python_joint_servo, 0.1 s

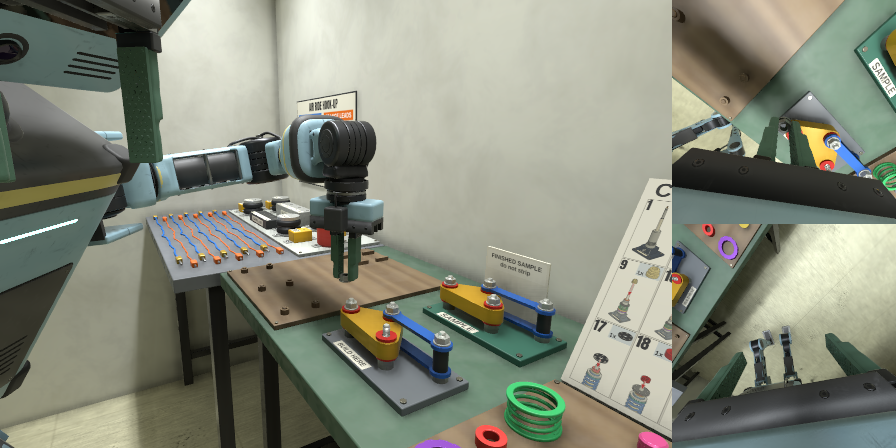R joints 162 39 -83 106 -52 109 -105, 398 -168 311, 0 0 -100, 0 -100 0, 110. L joints 131 50 -87 105 97 -98 122, 512 255 95, -1 0 -100, 92 -40 -1, 16. Torso joints 287. Base. Camera 558 -380 317, -9 97 -22, 100 9 -1
right.servo_j([2.823, 0.680, -1.456, 1.849, -0.909, 1.898, -1.826])
right.gripper.move(0.110)
left.servo_j([2.292, 0.877, -1.510, 1.838, 1.691, -1.703, 2.130])
left.gripper.move(0.016)
torso.move(0.287)
base.move(0.000, 0.000, 0.000)

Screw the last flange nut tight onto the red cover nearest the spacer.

right.servo_j([2.819, 0.681, -1.457, 1.851, -0.912, 1.895, -1.827])
left.servo_j([2.298, 0.724, -1.534, 1.730, 1.683, -1.674, 2.451])
left.gripper.move(0.009)
torso.move(0.288)
